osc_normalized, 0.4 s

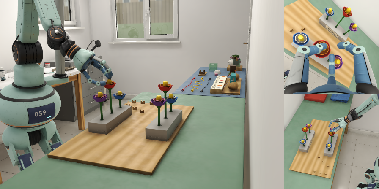R 490 73 214, 63 45 -63, 57 -82 -1, 34, tips 0 -23 146, 22 13 146, -22 13 147. Base. Camera 1316 -598 406, -67 70 -25, 73 68 -3

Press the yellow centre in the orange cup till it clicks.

[0.009, -0.005, -0.008, 0.000, 0.000, 0.000, 0.47, 0.000, -0.018, 0.004, 0.000, 0.000, 0.000, 0.000, 0.000, 0.000, 0.000, 0.000, 0.000]
